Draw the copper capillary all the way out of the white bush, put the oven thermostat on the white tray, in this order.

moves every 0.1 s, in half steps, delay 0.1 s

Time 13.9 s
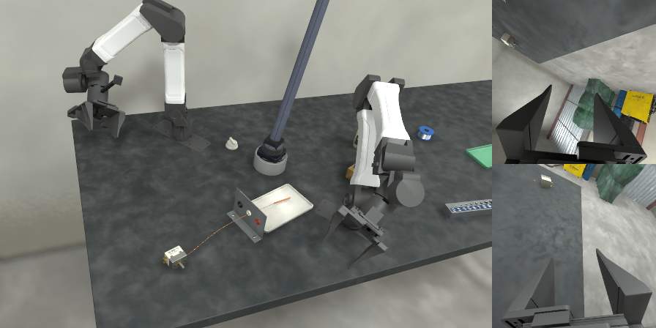C539 R427680491510554416424450459075 L572680399438558448575526440075

hold
R502500496500498502500
R507500489498496504500
R516502478497488510500
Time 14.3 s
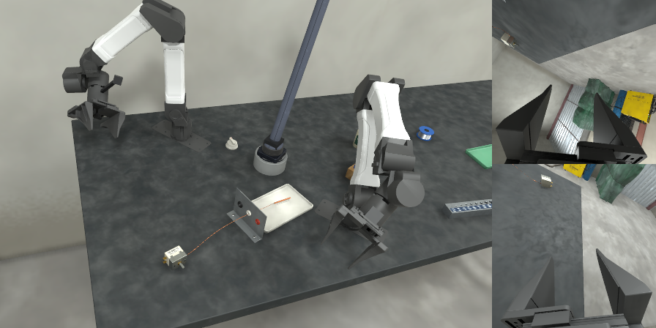C539 R427680491510554416424450458075 L572680399438558448575526440075

R526502465494482517500
R539502449491472525500
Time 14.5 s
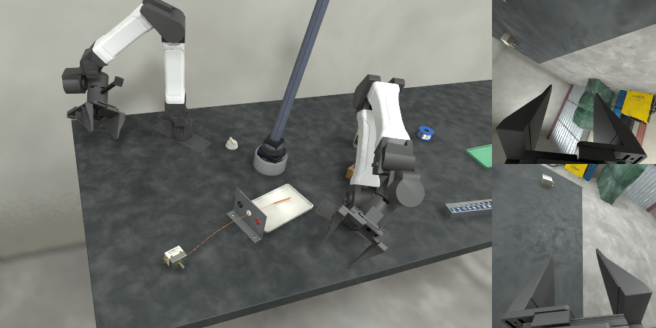C539 R428680489511554416427448456075 L572680399438558448575526440075

R547502436488464534500
R552502428486458540500
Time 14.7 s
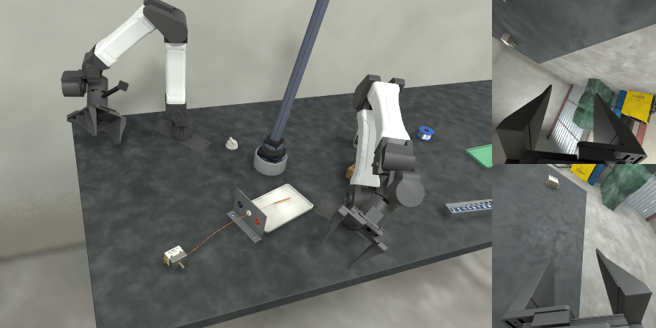C539 R431680484514553416435441452075 L572680399438558448575526440075

R558502425485454542500
R560502427485450544500
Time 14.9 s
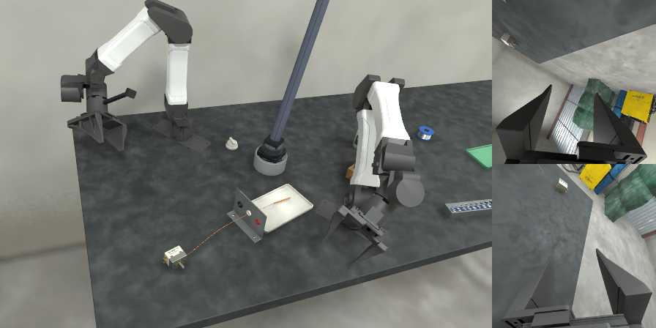C539 R436681477519552417451431446075 L572680399438558448575526440075

R560504429485450546500
R557504431485450548500
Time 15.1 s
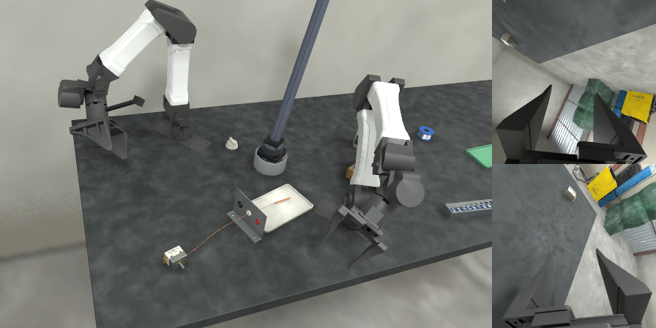C539 R441681470526551418471423444075 L572680399438558448575526440075

R549502434485450548500
R543500435484448550500
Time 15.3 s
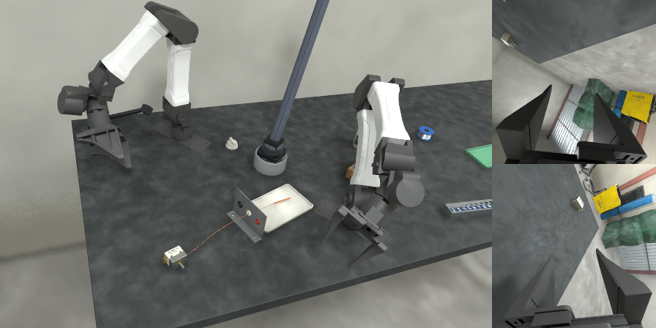C539 R447682464532551420492417444075 L572680399438558448575526440075

R541502437485450548500
R541504437485450548500
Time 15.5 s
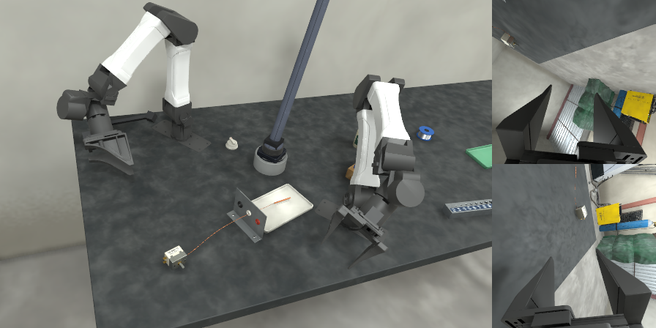C539 R452682457537552423516415450075 L572680399438558448575526440075

R543506435485450548500
R545506435487450548500
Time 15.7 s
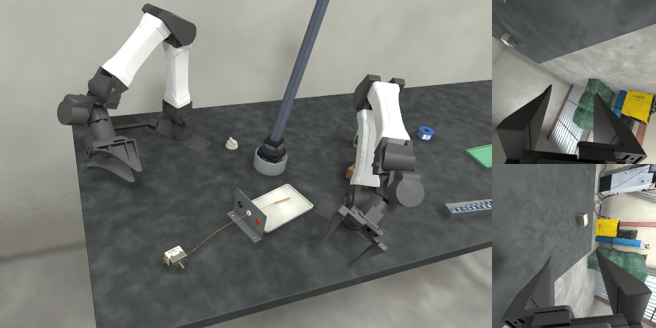C539 R456682451541555427537417458075 L572680399438558448575526440075

R547508434487450548500
R547508432487450546500
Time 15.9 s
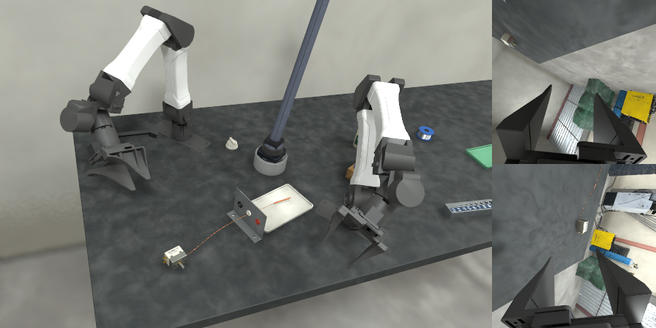C539 R460682445544558431556423471075 L572680399438558448575526440075

R546510430487450546500
R548510428487450548500
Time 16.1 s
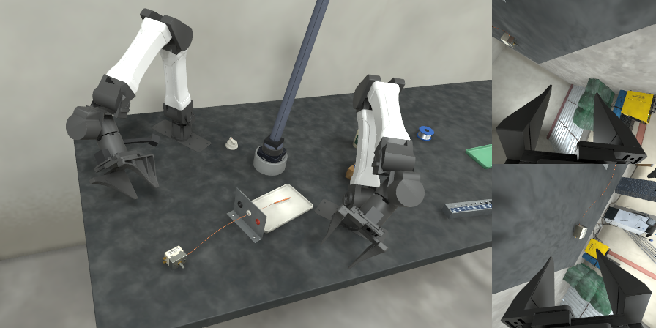C539 R465683438546562436572432485075 L572680399438558448575526440075

R552510428487450548500
R556514425487450548500
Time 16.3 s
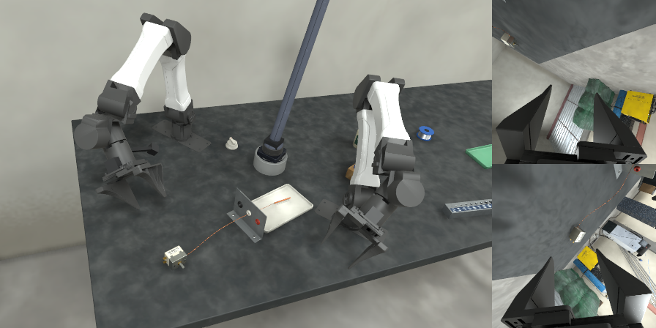C539 R469683431546566441583444501075 L572680399438558448575526440075

R556520425487450546500
R550530430489450546500
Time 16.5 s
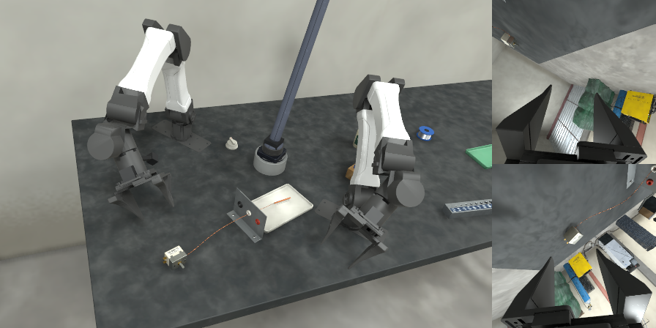C539 R475684423544571445589459518075 L572680399438558448575526440075

R545538436489452544500
R535542450490458539500
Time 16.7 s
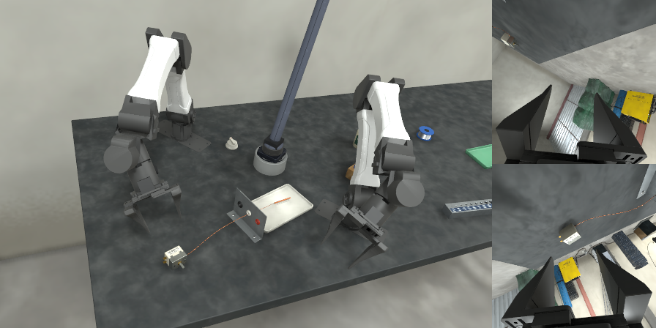C539 R479686416542575449590474535075 L572680399438558448575526440075

R524544467492464533500
R516540480495474525500
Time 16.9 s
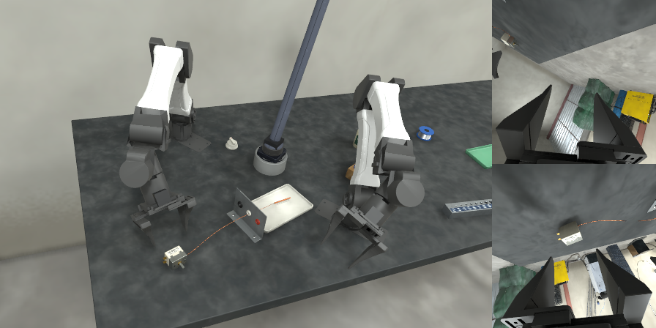C539 R483690411539578451586487549075 L572680399438558448575526440075

R511532489498482516500
R505520491497490510500
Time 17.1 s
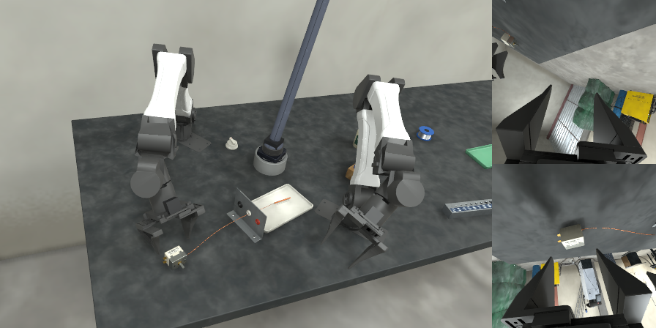C539 R484694409536581453582496557075 L572680399438558448575526440075

hold
R501508494
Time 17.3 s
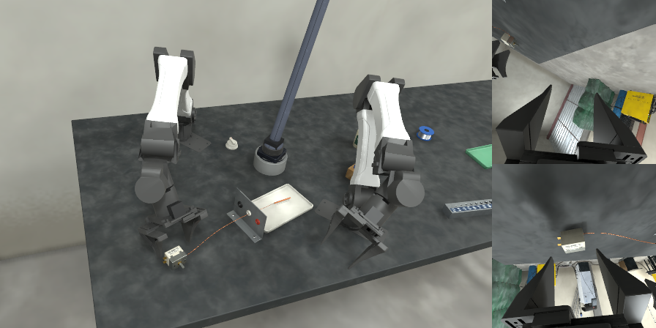C539 R485695409535582454580499560075 L572680399438558448575526440075

hold
hold
R506514495
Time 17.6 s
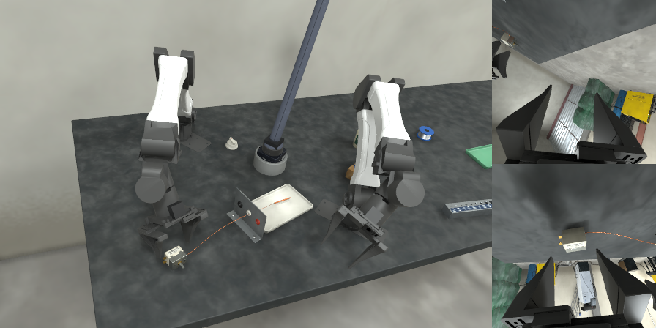C539 R485695408535581454580500560075 L572680399438558448575526440075

R511524493500502500500
R515536486500504500500
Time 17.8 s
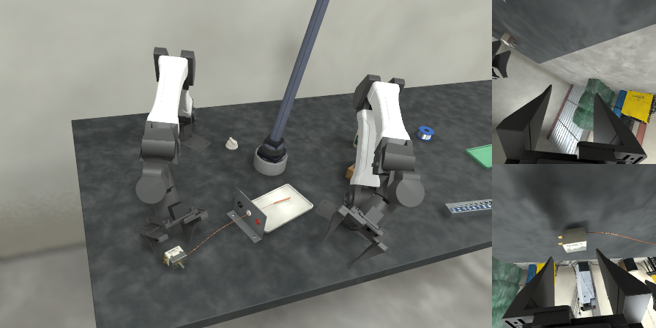C539 R485696408535581454580500560075 L572680399438558448575526440075

R519550486500506500500
R519554488502506500500
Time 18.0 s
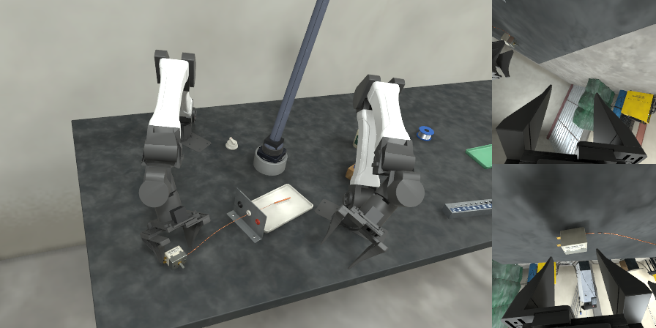C539 R487698406535581452581501559075 L572680399438558448575526440075

R517548492502506500500
R511534495502504500500
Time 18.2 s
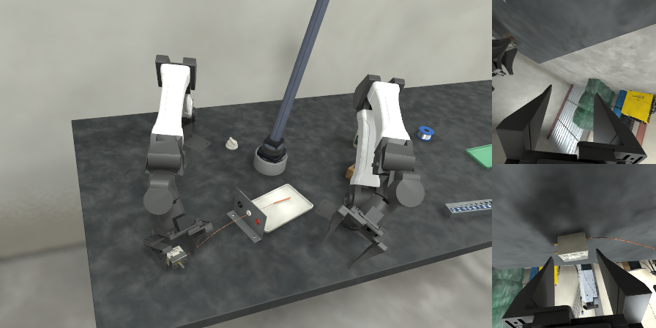C539 R489702405534580451582500558075 L572680399438558448575526440075

R508524499
hold
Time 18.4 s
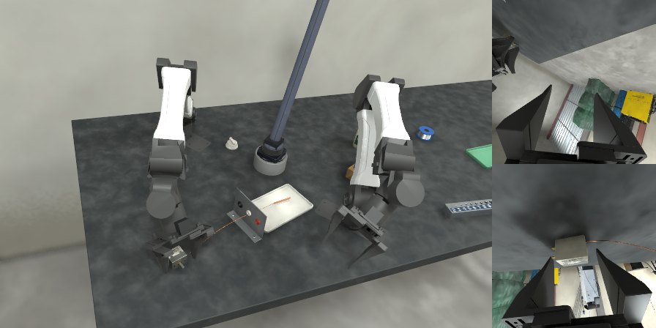C539 R489703404534580450582500557075 L572680399438558448575526440075

R502518504504500500460
R500516504504500500460
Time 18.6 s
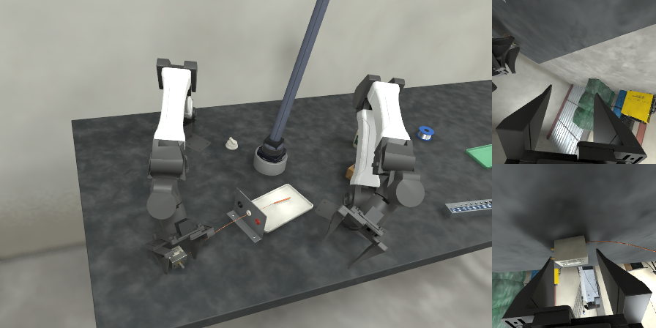C539 R490704404534580450582500557073 L572680399438558448575526440075

R502516504504500500460
R502514504502500500460
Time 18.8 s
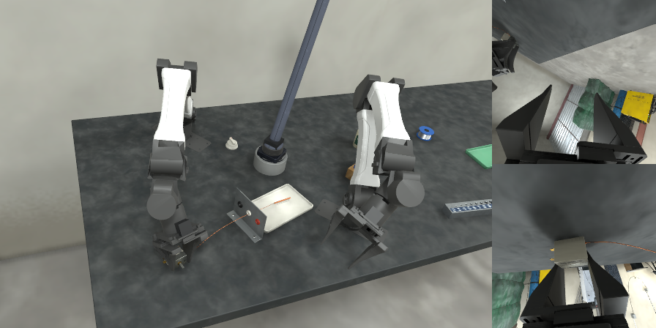C539 R489704404534580451582500557040 L572680399438558448575526440075

R500514502
hold
hold
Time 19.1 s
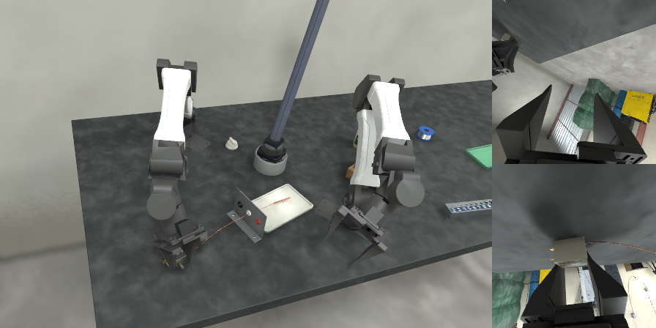C539 R489704404534580450582500557039 L572680399438558448575526440075

R498506502
R494496499
R487478491
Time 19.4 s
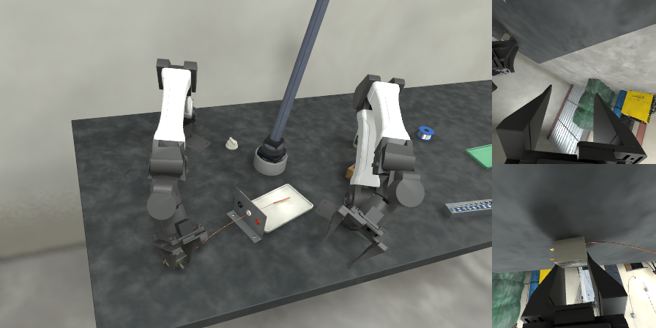C539 R489704404534580450583500556039 L572680399438558448575526440075

R475458479500502500500
R458448469496504500500
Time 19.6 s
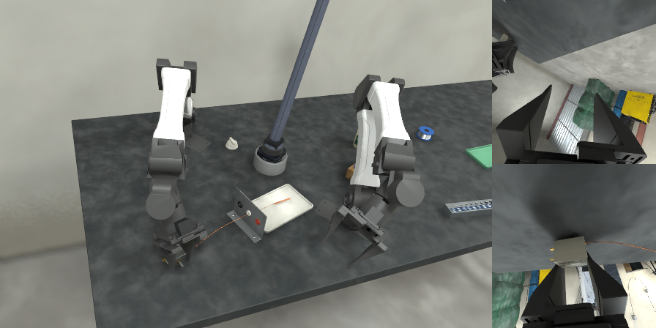C539 R488702404534581452582499557039 L572680399438558448575526440075

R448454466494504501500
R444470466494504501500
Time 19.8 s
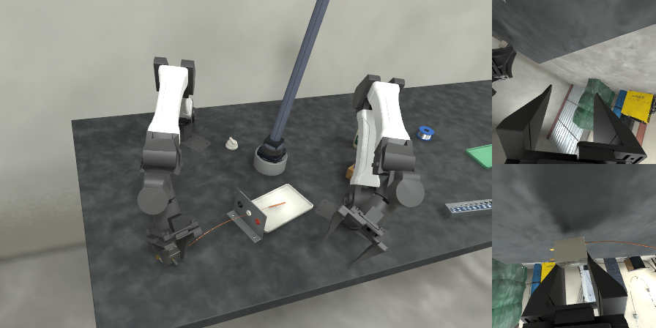C539 R484696401532580450583501555039 L572680399438558448575526440075

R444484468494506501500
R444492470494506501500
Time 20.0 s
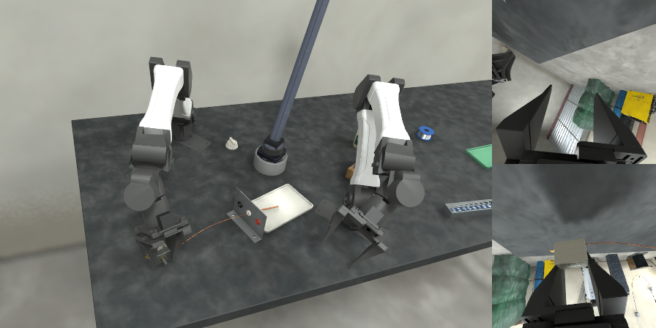C539 R478694398531580448584502554039 L572680399438558448575526440075

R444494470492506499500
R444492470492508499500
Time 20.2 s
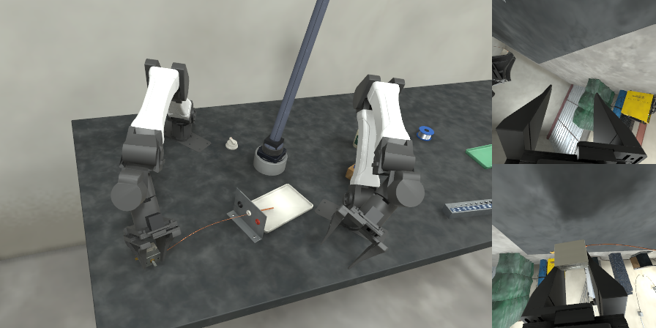C539 R473693395529579446586504551039 L572680399438558448575526440075

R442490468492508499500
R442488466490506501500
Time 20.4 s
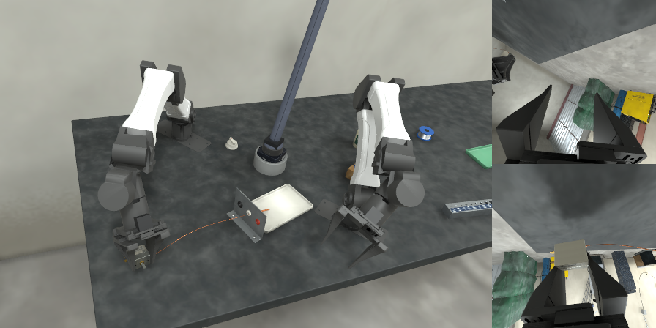C539 R467692393528577443587505549039 L572680399438558448575526440075

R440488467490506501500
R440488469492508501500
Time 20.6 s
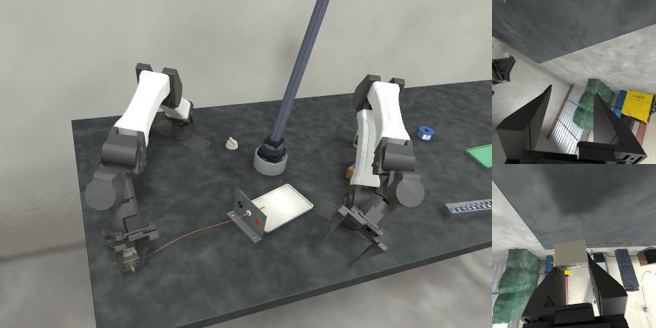C539 R462691390526576440588507547039 L572680399438558448575526440075

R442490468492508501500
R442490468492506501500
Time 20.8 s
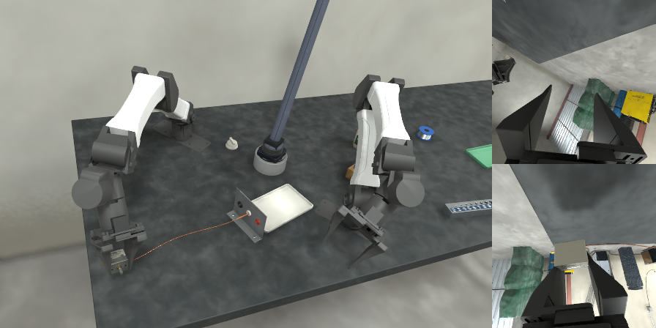C539 R456690387524574438590508544039 L572680399438558448575526440075

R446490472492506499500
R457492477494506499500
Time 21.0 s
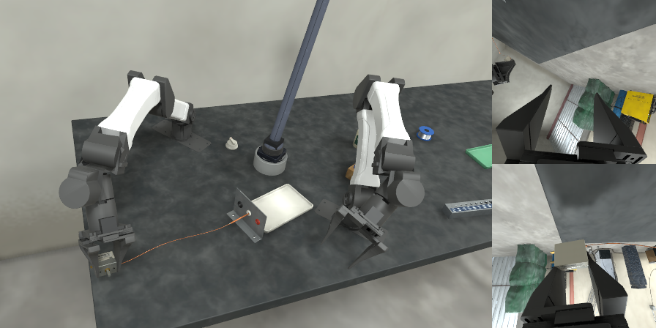C539 R451689385522573435590510541039 L572680399438558448575526440075

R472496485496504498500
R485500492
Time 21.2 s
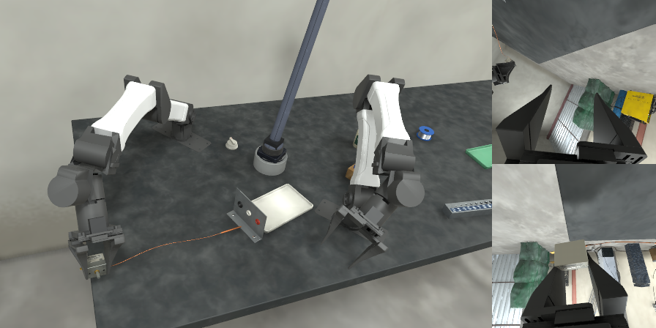C539 R447688383520572433591511539039 L572680399438558448575526440075

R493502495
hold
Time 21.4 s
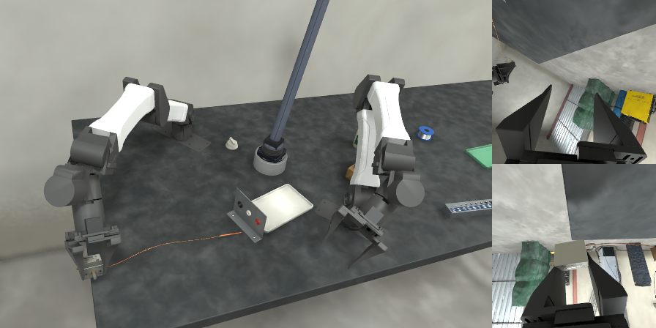C539 R446688382520571433591511539039 L572680399438558448575526440075

hold
hold
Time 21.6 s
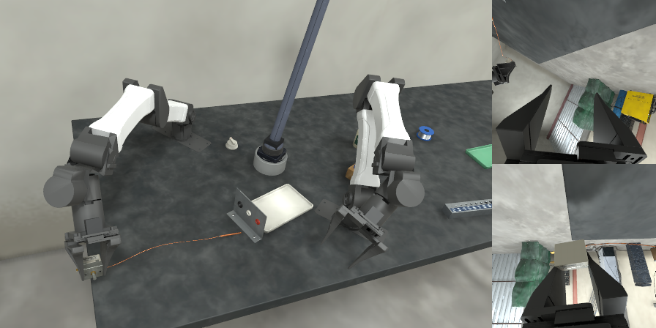C539 R446688382520571433591511539039 L572680399438558448575526440075

hold
R498494504498500500500
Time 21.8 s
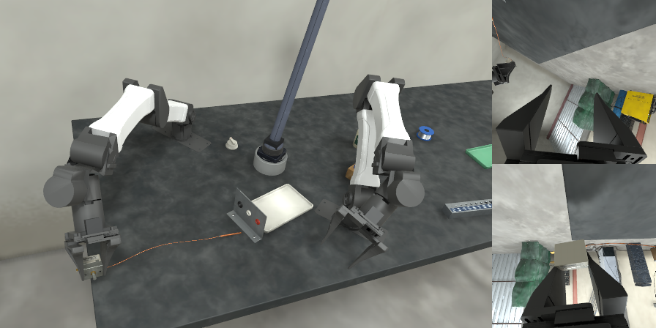C539 R446688382520571433591511539039 L572680399438558448575526440075

R499482510496498502500
R499460522494496505500
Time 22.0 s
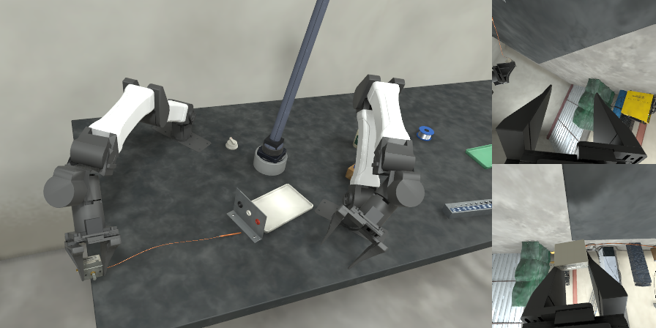C539 R446688382520571433591511539039 L572680399438558448575526440075

R499428528491494505500
R500392538487492508500
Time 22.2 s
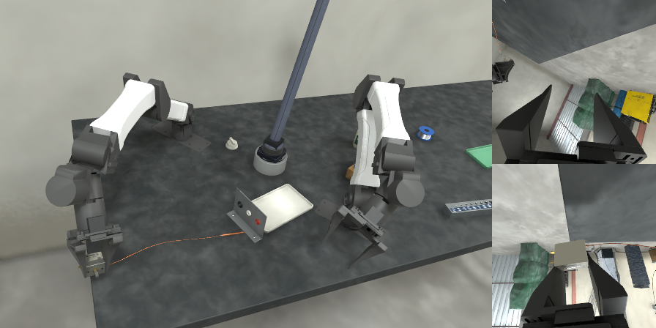C539 R446687385520572434591511541039 L572680399438558448575526440075

R501372546483490508500
R506366556483488508500
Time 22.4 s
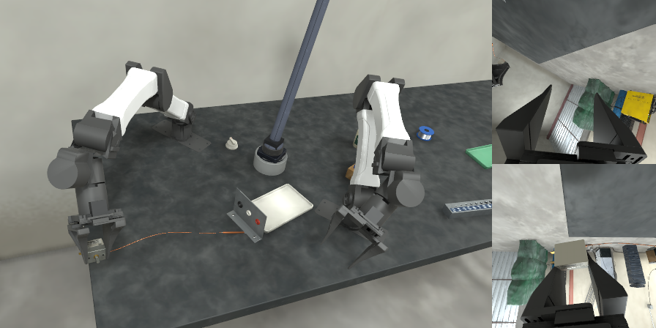C539 R446678389520571432589515543039 L572680399438558448575526440075

R509372557485488508500
R509378559487488508500
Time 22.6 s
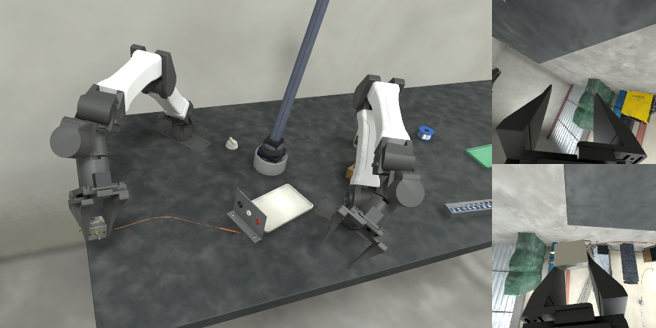C539 R447666394521568430587520545039 L572680399438558448575526440075

R507386562487488508500
R505384564485488510500
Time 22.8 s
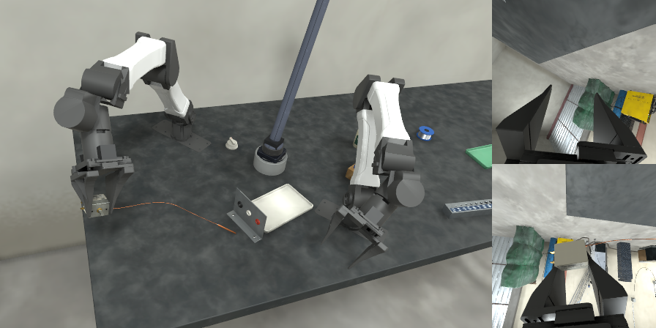C539 R448656400522566428585524547039 L572680399438558448575526440075

R503378562483490512500
R507374562481490512500
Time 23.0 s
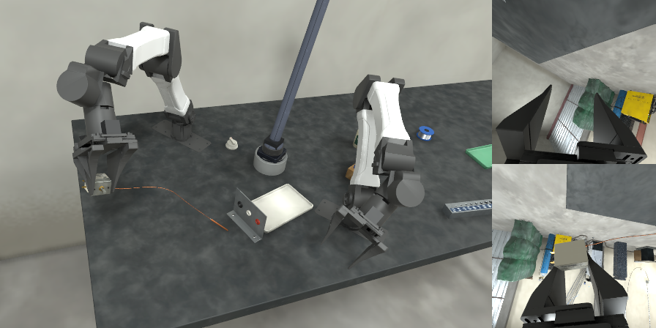C539 R448646405522564426582528549039 L572680399438558448575526440075

R515370561479490512500
R530374565479490510500
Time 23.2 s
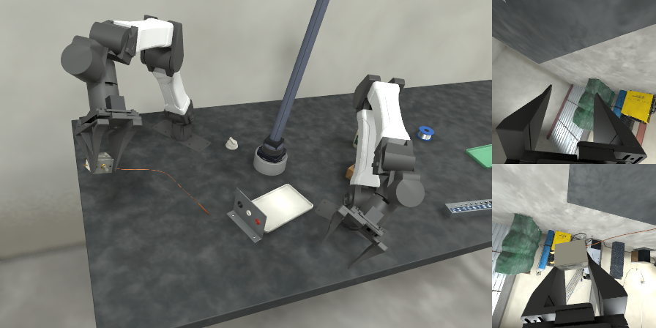C539 R449637411522562425580533551039 L572680399438558448575526440075

R542382568481490508500
R560396568482490504500
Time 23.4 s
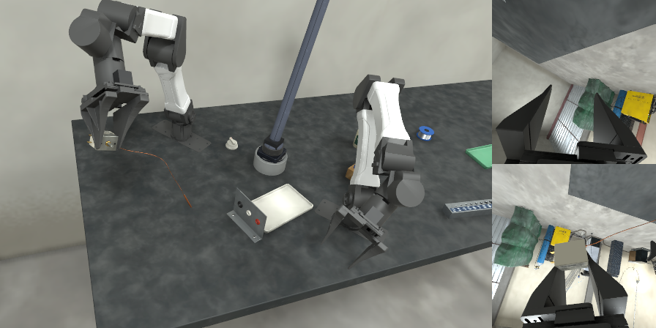C539 R452627417522559422577538551039 L572680399438558448575526440075

R582410565484490500500
R600432567489490493500
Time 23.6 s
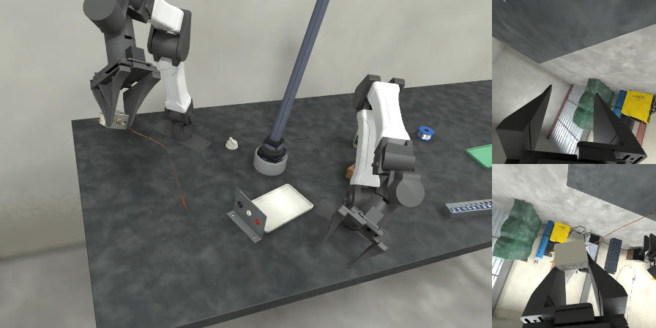C539 R457618422524556420575541551039 L572680399438558448575526440075

R608454568499494488500
R611474560506496483500
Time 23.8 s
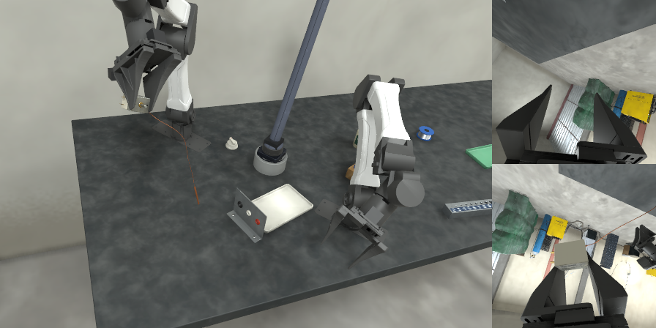C539 R468612429528553420575540553039 L572680399438558448575526440075

R610486550510498483500
R608492548512498483500
